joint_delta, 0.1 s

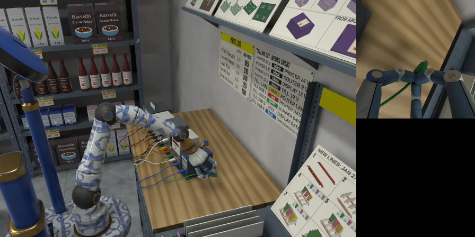R joints -39 24 -48 105 3 30 90, 605 -70 947, 46 -30 -84, -13 -95 27, 1, tips 0 -9 133, 5 3 131, -8 6 133. Torso joints 430. Base. Camera 27 -955 1790, 38 80 -46, 90 -44 -2

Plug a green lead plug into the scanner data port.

R497495497505497499501499t500507495i493496495m509494493 B489494500
